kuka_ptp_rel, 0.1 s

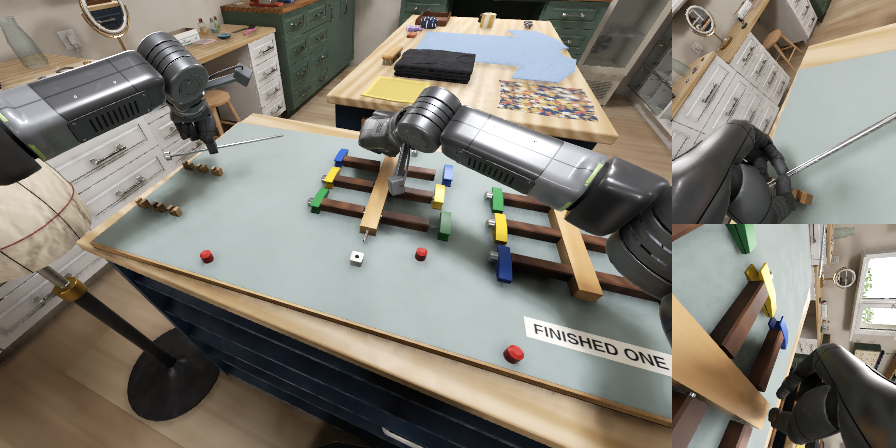R joints 99 18 -85 73 55 -48 -17, 719 -12 55, 66 -25 -70, 36 93 0, 4, tips 15 33 124, 16 60 126, 6 44 74, -10 40 66, -21 39 60. L joints 114 45 -100 74 66 -79 65, 660 367 67, -2 2 -100, -82 -57 0, 0, tips 17 -39 105, 19 -52 108, 6 -45 63, -10 -42 56, -22 -42 51. Torso joints 187. Base. Camera 159 14 391, 69 11 -72, 14 -99 -2

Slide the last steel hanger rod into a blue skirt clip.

R: GRIP(3.3)
L: PTP_REL {A1 -1.51, A2 -2.84, A3 0.85, A4 -4.35, A5 2.25, A6 3.95, A7 -7.47}
